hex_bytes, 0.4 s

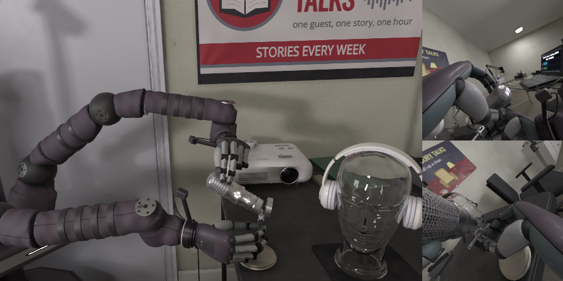R 106 442 648, 90 9 42, 42 0 -91, 4, tips 15 31 139, 21 50 140, 4 51 140, -12 50 136, -27 48 121. L 22 331 673, -9 58 -81, -25 77 58, 37, tips 15 -12 140, 23 -64 141, 7 -64 141, -9 -37 58, -23 -36 52. Camera 1237, -1 32 95, 100 2 0

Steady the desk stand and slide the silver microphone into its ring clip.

8008017FF800800800FFF8008008008008008008008008008008008008008008007C97E98127E37CF7EACE1800800800800800800800800800800800800800800800
